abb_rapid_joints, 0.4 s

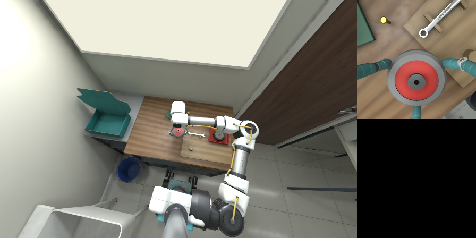R joints 101 14 -86 113 99 -93 -100, 460 95 126, -1 0 -100, -95 -32 1, 94, tips 0 -53 199, 46 27 200, -46 27 200. Torso joints 302. Camera 107 10 969, 47 11 -87, 23 -97 0
MoveAbsJ [101.2,14.5,-85.9,113.4,99.1,-92.8,-99.6], vmax, fine, tool0;
g_MoveTo 93.8;
Set_thumb [0.0,-52.9,199.1];
Set_index [45.9,26.9,199.7];
Set_middle [-46.4,27.4,199.6];
Set_torso [301.9];

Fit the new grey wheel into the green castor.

MoveAbsJ [100.7,-2.9,-87.0,85.9,96.1,-93.4,-125.9], vmax, fine, tool0;
g_MoveTo 79.0;
Set_thumb [0.0,-36.7,197.4];
Set_index [23.9,14.9,196.7];
Set_middle [-23.6,13.3,196.6];
